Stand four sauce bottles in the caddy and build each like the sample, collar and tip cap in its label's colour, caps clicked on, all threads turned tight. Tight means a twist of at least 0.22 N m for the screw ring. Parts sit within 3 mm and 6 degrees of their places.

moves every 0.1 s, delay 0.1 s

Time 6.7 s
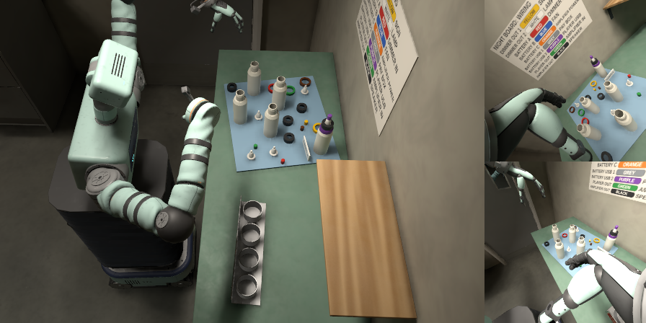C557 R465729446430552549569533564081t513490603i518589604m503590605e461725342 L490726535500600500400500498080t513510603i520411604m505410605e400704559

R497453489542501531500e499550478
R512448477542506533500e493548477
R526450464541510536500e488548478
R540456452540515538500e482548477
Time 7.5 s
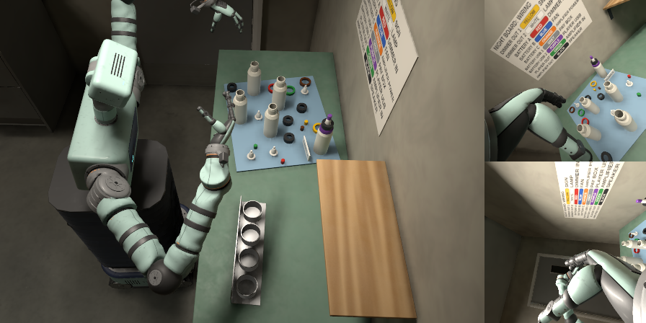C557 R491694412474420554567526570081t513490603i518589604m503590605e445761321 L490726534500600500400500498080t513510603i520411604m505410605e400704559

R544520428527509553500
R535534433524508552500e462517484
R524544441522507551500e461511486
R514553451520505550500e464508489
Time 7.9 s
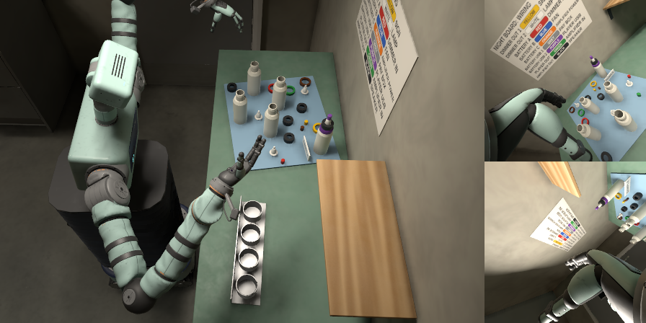C557 R512705380549415519548545576081t513490603i518589604m503590605e427766313 L490726534500600500400500498080t513510603i520411604m505410605e400704559

R506560457519504547500e465507491
R498564462518502545500e464506492
R490563467518501542500e465503494
R483559473517501539500e466499495
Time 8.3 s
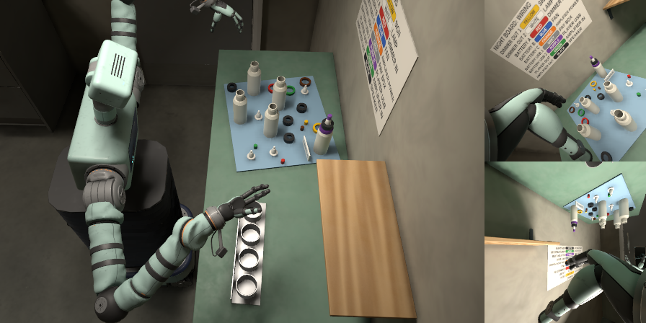C557 R514734361594465498518545588081t513490603i518589604m503590605e411769310 L490726534500600500400500498080t513510603i520411604m505410605e400704559

R476551478516500536500e467494496
R472541484514499532500e470491497
R470533489513498528500e473490498
R471526493513498524500e477489499
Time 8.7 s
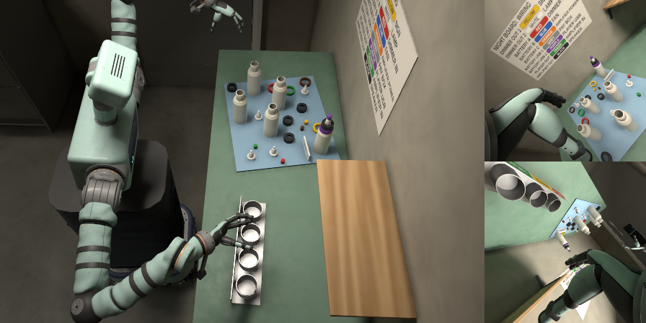C557 R502759352598521498497524597081t513490603i518589604m503590605e397767309 L490726534500600500400500498080t513510603i520411604m505410605e400704559

R473519496511497521500e480489499
R475513498509497518500e485490500
R478508499508498515500e487489500
R481505500507498512500e489490500 L498499500
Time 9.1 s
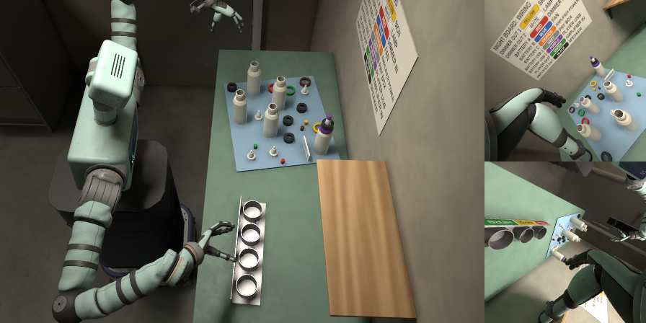C557 R492766351590544505490509599081t513490603i518589604m503590605e389763309 L490726534500600500400500498080t513510603i520411604m505410605e400704559

R486502501506498508500e492492500
R491500500504499505500e495494500
R495500500e498497500
R498499501500500501500e500500500
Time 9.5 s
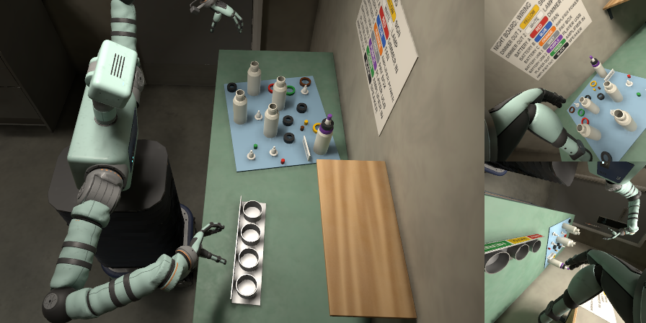C557 R487768351584553511487500599081t513490603i518589604m503590605e386761309 L490726534500600500400500498080t513510603i520411604m505410605e400704559

hold
hold
hold
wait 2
R498497500
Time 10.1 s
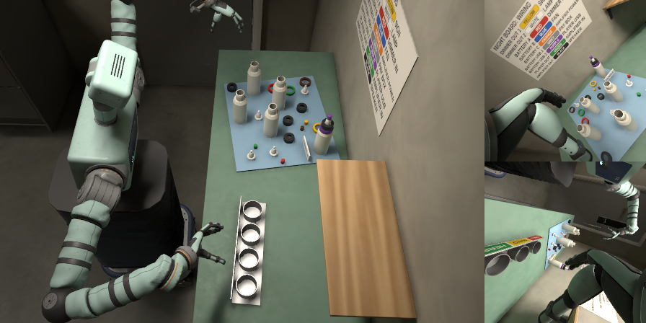C557 R487768351584553511487500599081t513490603i518589604m503590605e386761309 L490726534500600500400500498080t513510603i520411604m505410605e400704559

hold
hold
R499498501
B500500495
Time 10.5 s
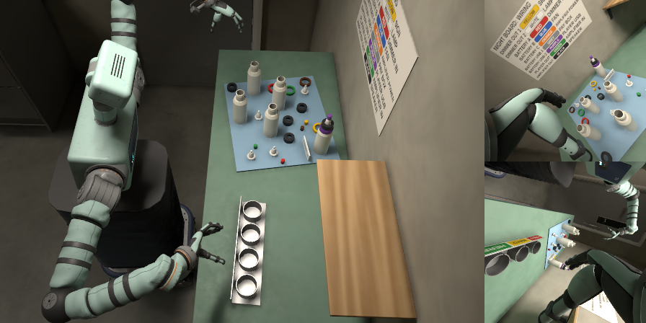C557 R486768351584553511487500599081t513490603i518589604m503590605e386761309 L490726534500600500400500498080t513510603i520411604m505410605e400704559

B501500484
B503500470
B504499458
B504499447
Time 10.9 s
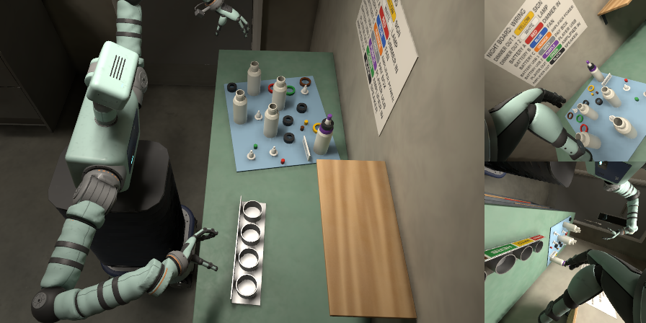C557 R479768343585553503496500600081t513490603i518589604m503590605e376761309 L498726525500600500400500506080t513510603i520411604m505410605e411704557

B505499439
B506499432
B506499428
B506499427
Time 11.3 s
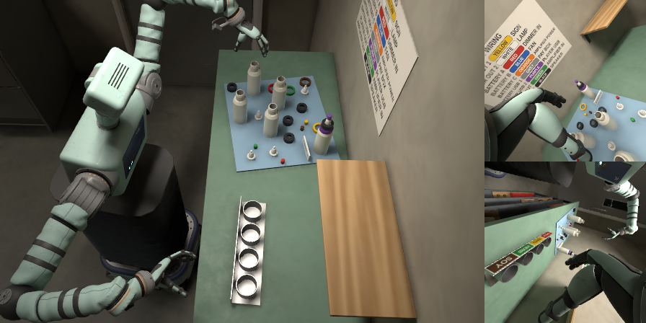C557 R456768322583553484519500598081t513490603i518589604m503590605e351761313 L517726495500600500404500529080t513510603i520411604m505410605e436704548

B506498429
B505498434
B505499440
B504500449
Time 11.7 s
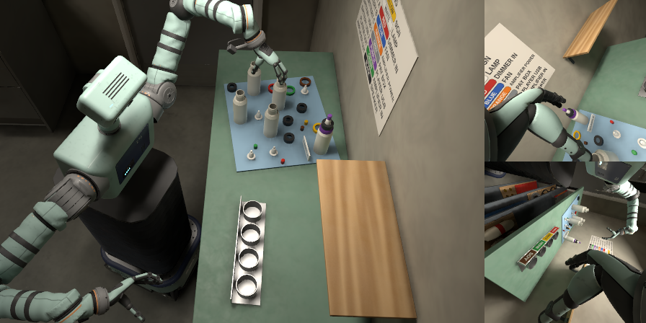C557 R433768310578553468538500592081t513490603i518589604m503590605e327761322 L526726467500600500412500548080t513510603i520411604m505410605e459704534

B503499460
B502499472
B501500486
hold
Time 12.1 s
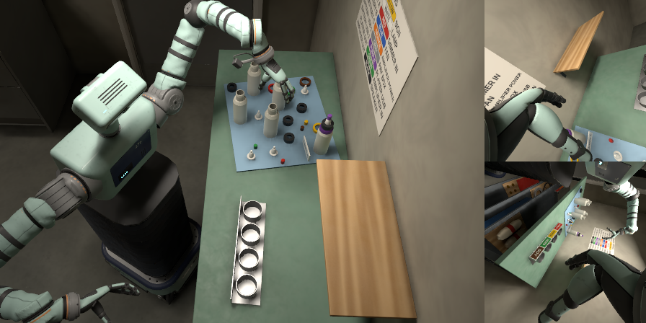C557 R424768306576553462545500589081t513490603i518589604m503590605e317761327 L528726457500600500416500554080t513510603i520411604m505410605e467704527

hold
hold
hold
hold
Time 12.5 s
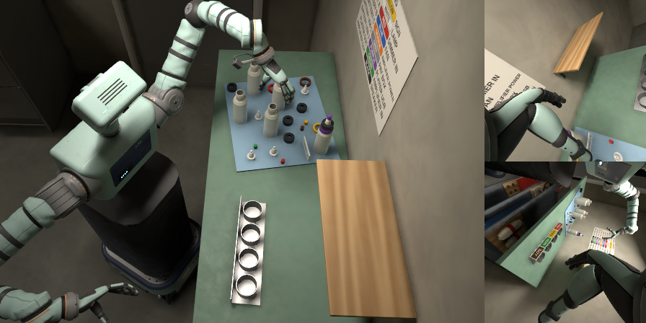C557 R424768307576553462545500590081t513490603i518589604m503590605e317761327 L528726457500600500416500554080t513510603i520411604m505410605e467704527

hold
L499501501
L499508502501501502500e508507502
L500520504503501504500e517517506
L502531507504501505500e524529510
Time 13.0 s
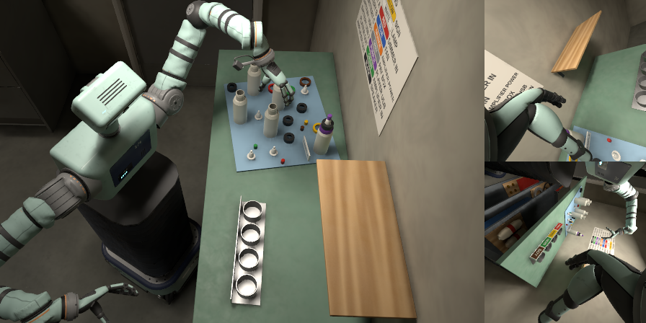C557 R424768307576553462544500590081t513490603i518589604m503590605e317761327 L528733458496600503416495554080t513510603i520411604m505410605e471708529

L503538513503500505500e527542515
L504541522502497503500
L505540532500493501500e516560523
L506537541499488499500e505563524
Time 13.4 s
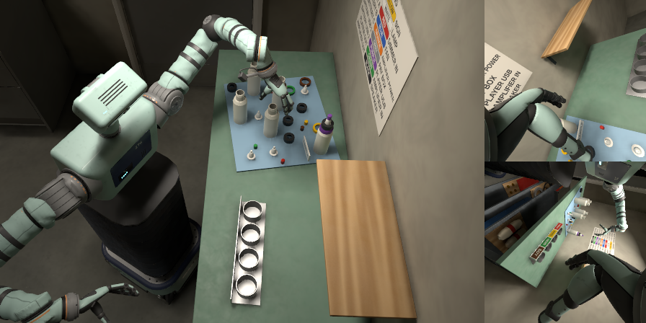C557 R425768307576553462544500590081t513490603i518589604m503590605e317761327 L530749466492600504414491550080t513510603i520411604m505410605e481731537

L506532551499482497500e493562524
L504527555499479496500e484554521
L501521553499479496500
L498514544500482496500
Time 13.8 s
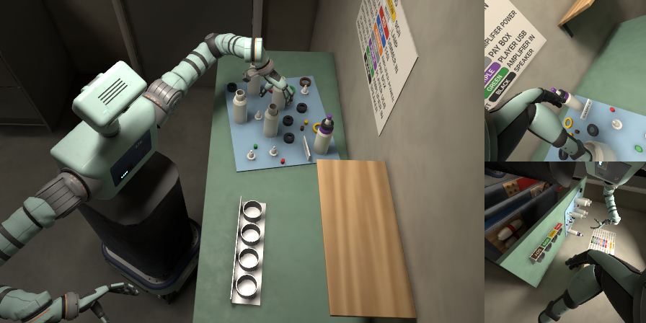C557 R424768307576553462544500590081t513490603i518589604m503590605e317761327 L533762489497600499403498523080t513510603i520411604m505410605e475757547

L497508530501488497500
L498502513502495499500
L499499503
hold
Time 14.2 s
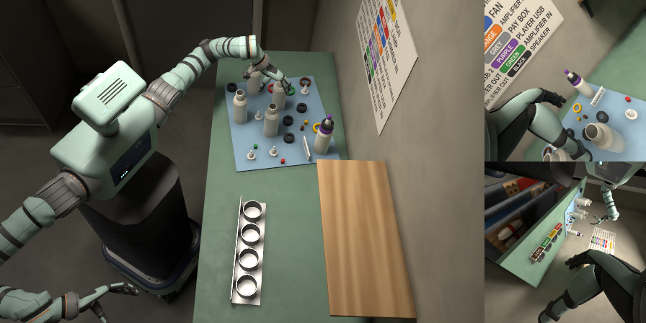C557 R424768307576553462544500590081t513490603i518589604m503590605e318761327 L533764497500600500401500512080t513510603i520411604m505410605e472762549

L499499500500500500500
Lt500499500i500503501m500501500
L499504500t500494501i500509501m500507500
L499513500t500489501i500514501m500512500
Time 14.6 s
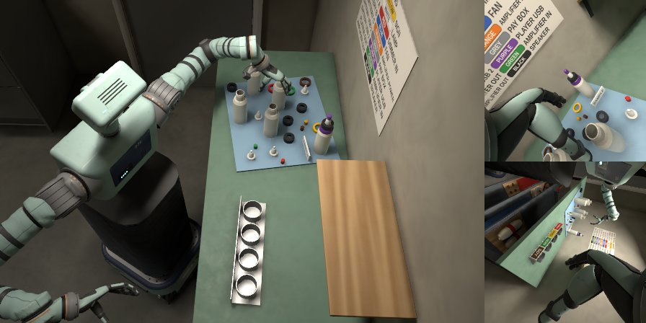C557 R424768307576553462544500590081t513490603i518589604m503590605e318761327 L533766497500600500401500512078t513507604i520418606m505415605e471762549

L499520500t500485501i500512500m500512500
L499524501i500504500m500511500
L499525501t500493500i500502500m500503500
L499525500t500499500i500500499e494524498
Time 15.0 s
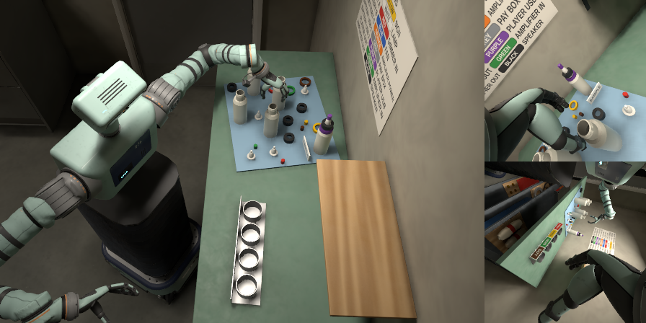C557 R424768307576553462544500590081t513490603i518589604m503590605e318761327 L533776497500600500401500512056t513494605i520425606m505426605e469770549

L499525500t500497500i500501500m500501500e494524497
L499525500t501484499i500506500m500509499e494523496
L499521501t500499500i500502500m500503500
L499515501i500501500
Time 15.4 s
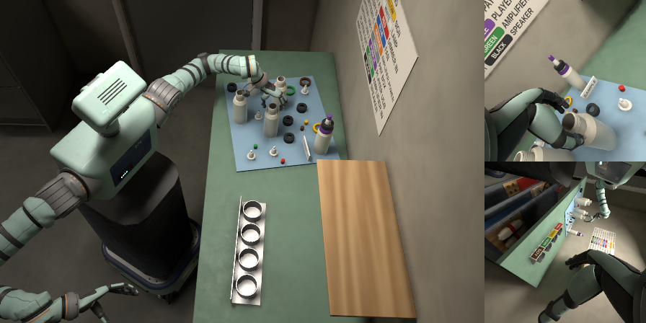C557 R424768307576553462544500590081t513490603i518589604m503590605e318761327 L533787497500600500401500512043t513486605i520429605m505430605e466780547

L499508500
L499502500m500499500
hold
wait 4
L498498502
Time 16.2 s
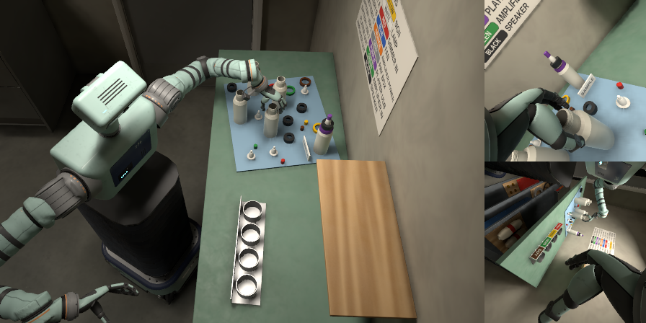C557 R424768307576553462544500590081t513490603i518589604m503590605e318761327 L532790497500600500401500512052t513493605i520428605m505428605e465782547

hold
L499498501
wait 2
L499500500t500497500i500504500m500504500
L499501500t500496500i500505500m500505500
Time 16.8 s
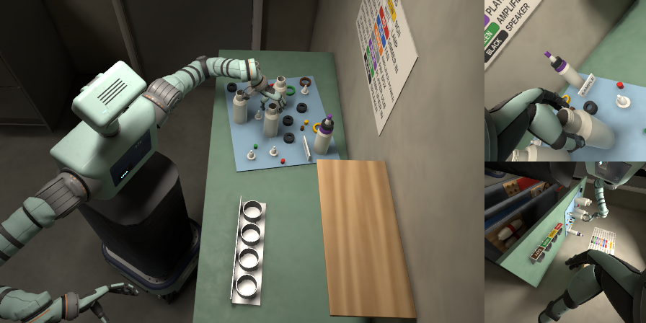C557 R424768307576553462544500590081t513490603i518589604m503590605e318761327 L532789497500600500401500512052t513493605i520428605m505428605e465782547

Lt500496500i500505500m500505500
Lt500496500i500505500m500505500
Lt500496500i500505500m500505500
Lt500496500i500505500m500505500
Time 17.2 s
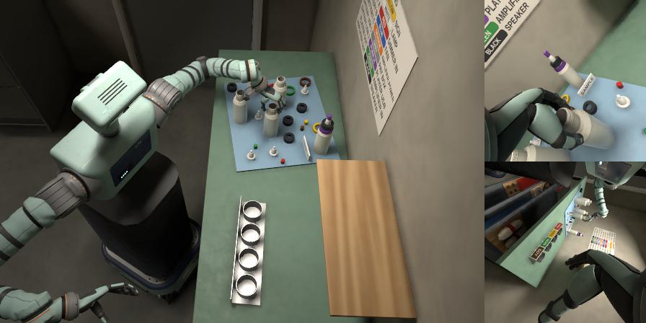C557 R424768307576553462544500590081t513490603i518589604m503590605e318761327 L532790497500600500401500512041t513488605i520435605m505435605e465782547

Lt500496500i500505500m500505500
Lt500496500i500505500m500505500
Lt500495500i500505500m500505500
Lt500495500i500505500m500502500
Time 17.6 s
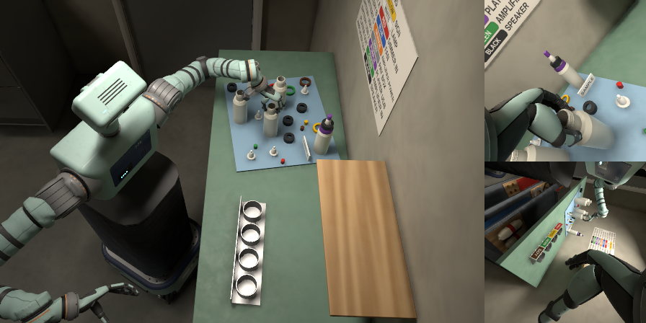C557 R424768307576553462544500590081t513490603i518589604m503590605e318761327 L532790497500600500401500512030t513484605i520441605m505441605e465782547

Lt500499500i500501500
L499497501t500489498i499505499m500505498
L499487500500503500500t501479494i499509497m500510496
L500475498500508500500t502472491i498513496m499513495
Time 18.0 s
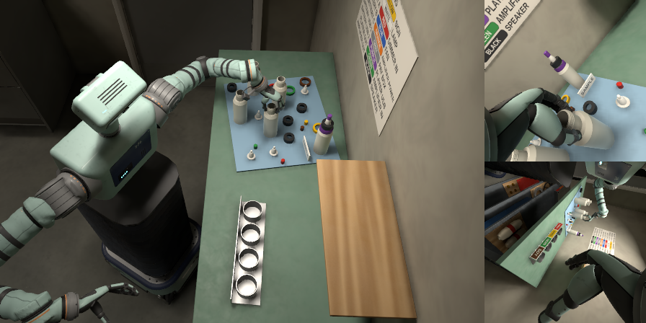C557 R424768307576553462544500590081t513490603i518589604m503590605e318761327 L532789497500600500401500513028t513483605i520443606m505441605e465781548

L502469490500513500500m499513495
L503468481500516500500t503473491i498514496m499515495e521479495
L503472471500517500500e525479491
L503478464500517500500
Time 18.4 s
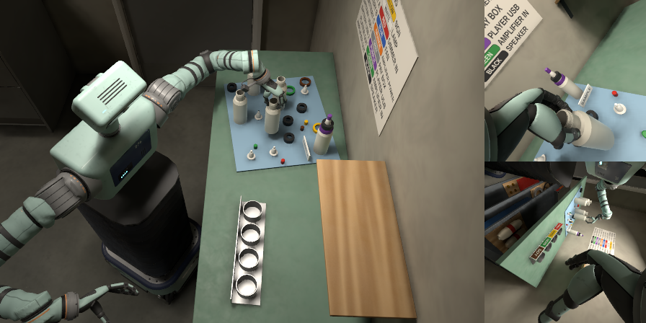C557 R424768307576553462545500590081t513490603i518589604m503590605e317761327 L534775489500600501407499536025t513481605i520444605m504442605e474771546

L502484458499518500500
L500488454499518500500
L498491451499517500500e525477483
L496493449499517500500e524478482
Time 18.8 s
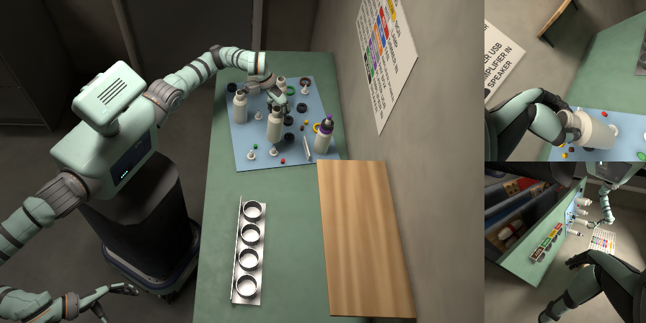C557 R425768307576553462545500590081t513490603i518589604m503590605e317761327 L534770471499600501418499557025t514481605i520444605m504442605e485760540

L495495448498516499500t501473491e525480477
L495496448498514499500e527491474
L494497449498513500500e531503466
L493498448498512500500e532511460
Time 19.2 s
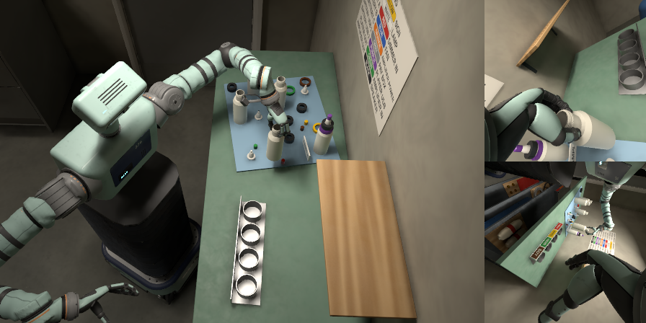C557 R424768307576553462545500590081t513490603i518589604m503590605e317761327 L532769449500600501433499574025t514481605i520444605m504442605e497754528

L491499447498511500500e530515457
L490499447499510500500e527513454
L489499448499509499500e523510451
L488499448499507499500t500473490e519509451
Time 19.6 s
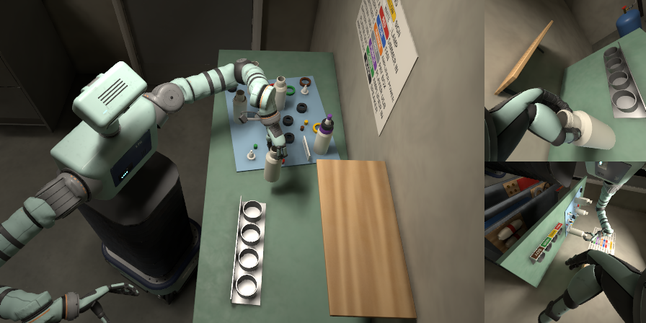C557 R425768307576553462545500590081t513490603i518589604m503590605e317761327 L529769426499600501445499584025t514481605i520444605m504442605e508758508

L488500448499506500500
L488501448499505500500
L488501449499503499500
L487501449499502499500
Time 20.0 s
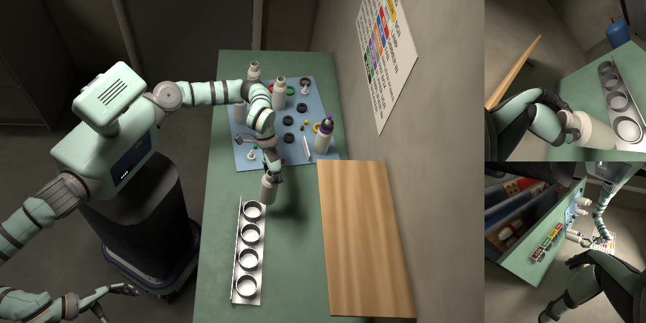C557 R424768306576553462545500590081t513490603i518589604m503590605e317761327 L524769403499600501452498588025t512481604i520444605m504442606e514759486

L486501449e501504449
L486501449e497504449
L486501449498499500500e494501450
L485501450499497499500e490498451
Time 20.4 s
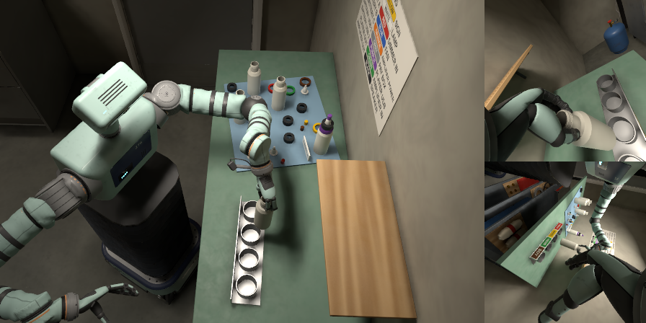C557 R424768306576553462545500590081t513490603i518589604m503590605e317761327 L518770377499600501453499588025t512481604i520444605m504442606e512759464

L485501450499496499500
L484501450498495499500
L484502450499493499500
L484502451499492499500
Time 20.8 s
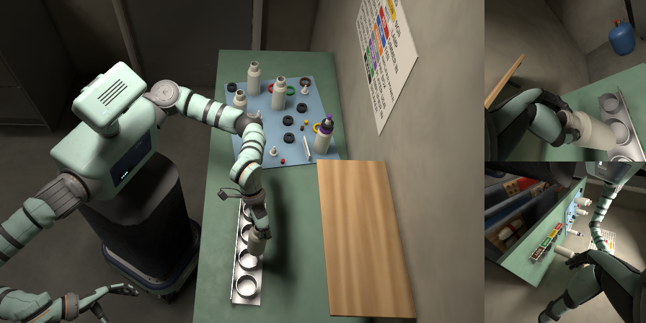C557 R424768306576553462545500590081t513490603i518589604m503590605e317761327 L512771358499600501447499585025t512481604i520444605m504442606e505755443

L484504453498492499500
L486505458498492499500
L490508473499493499500
L494510487499495499500
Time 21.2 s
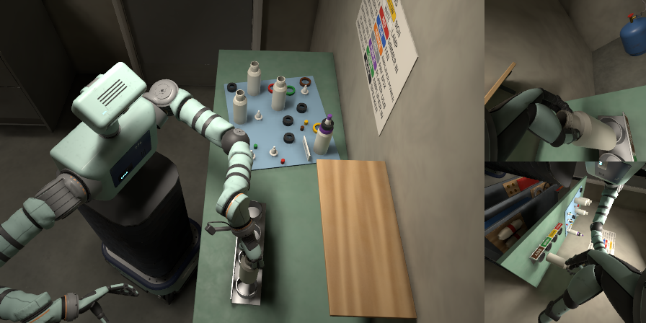C557 R424768306576553462545500590081t513490603i518589604m503590605e317761327 L507774338499600501438498578025t512481604i520444605m504442606e494752427

L497506496
hold
hold
hold
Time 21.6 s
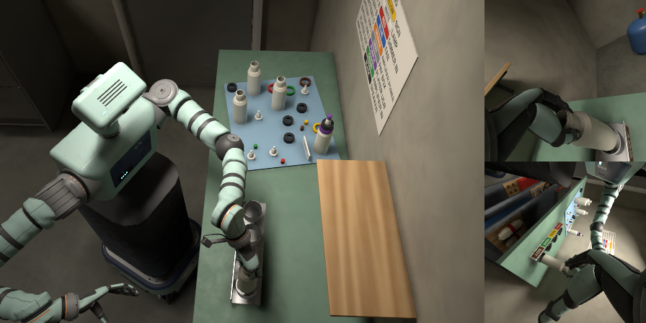C557 R424768307576553462544500590081t513490603i518589604m503590605e317761327 L506776336500600500435499576025t512481604i520444605m504442606e493753426

hold
hold
L499498502
hold
L499498502
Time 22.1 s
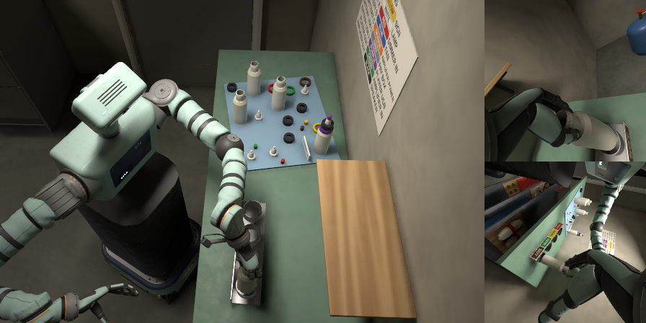C557 R424768306576553462544500590081t513490603i518589604m503590605e317761327 L506776336500600500435500576025t512481604i520444605m504442606e493753426

hold
L499498502t503473491m501515493
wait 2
L500500502
L500502502
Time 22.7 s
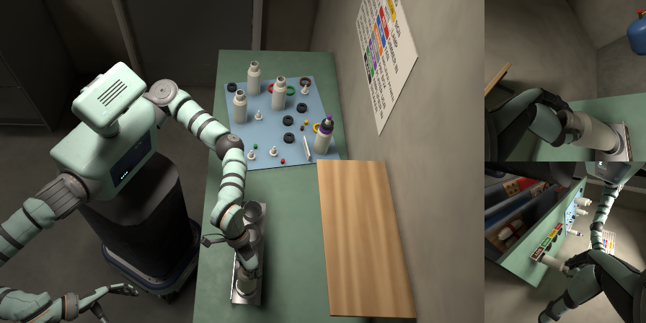C557 R424768306576553462544500590081t513490603i518589604m503590605e317761327 L506777336500600500435500576026t512481604i520444605m506442605e493753426

L500503502
L499503502
L499504502
L500504502
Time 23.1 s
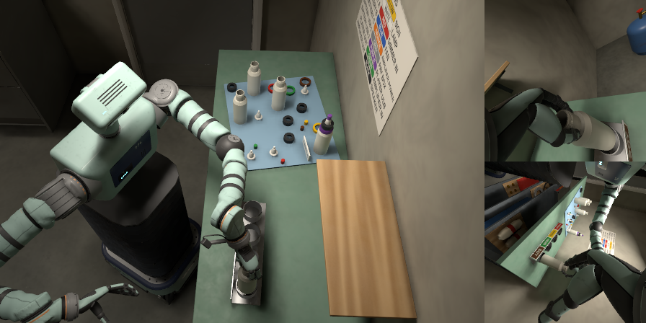C557 R424768306576553462544500590081t513490603i518589604m503590605e317761327 L506779336500600500435500576026t512481604i520444605m506442605e493754426

L500504502
L499504502
L499503502
L499503501
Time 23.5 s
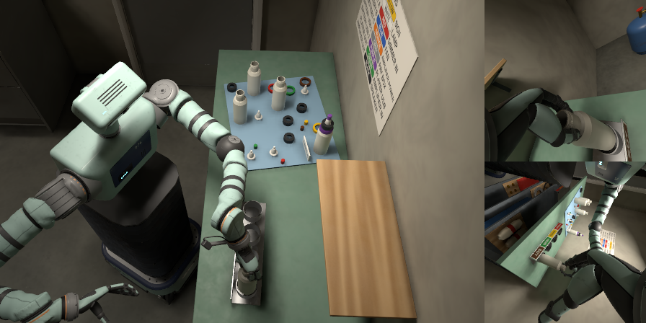C557 R424768306576553462544500590081t513490603i518589604m503590605e317761327 L506781336500600500435500576026t512481604i520444605m506442605e493756426

L499504501t504473491
L500504502
L500504502
L499504502
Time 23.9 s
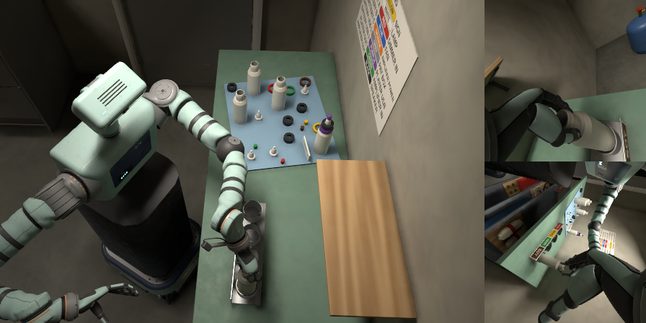C557 R424768306576553462544500590081t513490603i518589604m503590605e317761327 L506784336500600500435500576026t514481604i520444605m506442605e493757427

L499503502
L500503502
L500503502
L499504502
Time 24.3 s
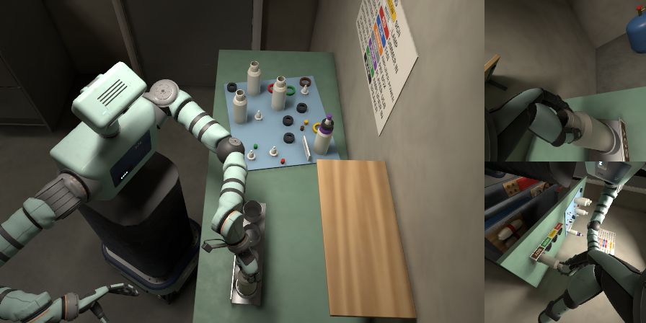C557 R424768306576553462544500590081t513490603i518589604m503590605e317761327 L506786336500600500435500576026t514481604i520444605m506442605e493759427

L499504501
L500504501
L500503502
L499502502
